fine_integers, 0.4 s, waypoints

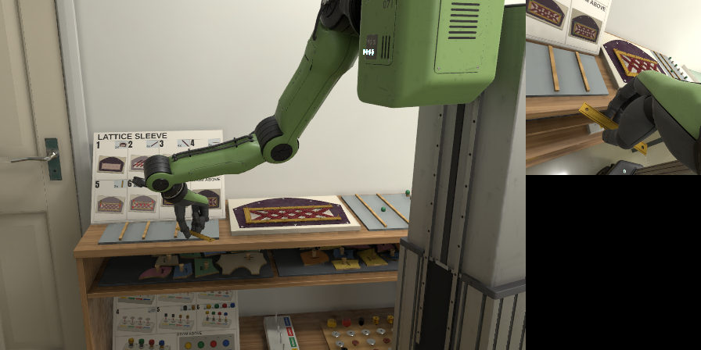R 334 -481 70, -6 -4 -100, -84 -53 7, 15, tips 14 30 124, 24 60 125, 7 60 126, -10 40 63. Base. Camera 608 652 548, -37 -89 -27, -92 39 0
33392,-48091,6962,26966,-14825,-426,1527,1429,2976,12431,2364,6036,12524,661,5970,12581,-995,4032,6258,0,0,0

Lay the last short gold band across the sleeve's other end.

33363,-48111,6967,26992,-14830,-414,17,1484,3351,12360,2343,5860,12460,647,5775,12423,-997,4033,6249,-1,0,-528
